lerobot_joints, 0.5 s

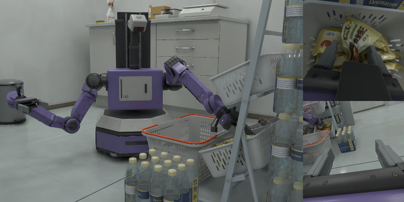R joints 18 24 -119 97 38 142 -106, 425 -502 374, 70 71 -7, 71 -71 -4, 94. L joints 118 -14 -33 74 -36 -4 83, 740 431 292, 69 49 -54, 58 -81 1, 70. Torso joints 36. Camera 1914 -118 665, -98 12 -18, 12 99 0
{"right_j1.pos": 18.3, "right_j2.pos": 23.6, "right_j3.pos": -119.2, "right_j4.pos": 97.3, "right_j5.pos": 38.2, "right_j6.pos": 142.4, "right_j7.pos": -106.1, "right_grip.pos": 100, "left_j1.pos": 117.9, "left_j2.pos": -13.6, "left_j3.pos": -32.8, "left_j4.pos": 73.7, "left_j5.pos": -36.0, "left_j6.pos": -4.1, "left_j7.pos": 82.9, "left_grip.pos": 74, "t1.pos": 36.3}

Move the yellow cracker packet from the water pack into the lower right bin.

{"right_j1.pos": 18.3, "right_j2.pos": 23.6, "right_j3.pos": -119.2, "right_j4.pos": 97.3, "right_j5.pos": 38.2, "right_j6.pos": 142.4, "right_j7.pos": -106.1, "right_grip.pos": 100, "left_j1.pos": 136.9, "left_j2.pos": -17.6, "left_j3.pos": -22.3, "left_j4.pos": 93.7, "left_j5.pos": -37.6, "left_j6.pos": -4.9, "left_j7.pos": 78.1, "left_grip.pos": 100, "t1.pos": 36.4}
